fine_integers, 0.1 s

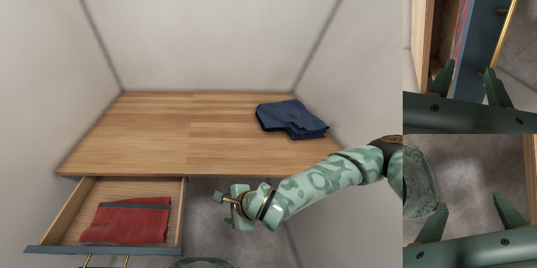R 312 -89 818, 26 25 -93, 96 0 26, 70. L 129 343 788, 87 -11 -49, -49 0 -87, 45. Base. Head 0 46. Camera 167 0 1325, 70 0 -72, 0 -100 0
31155,-8858,81818,21450,22106,5762,6960,12894,34256,78752,-15478,16488,-10192,4549,0,0,0,-2,7986

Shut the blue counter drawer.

31458,-12647,80579,21194,21970,5890,6960,12189,32657,76075,-14878,15369,-10397,4549,5,1,0,2,7987
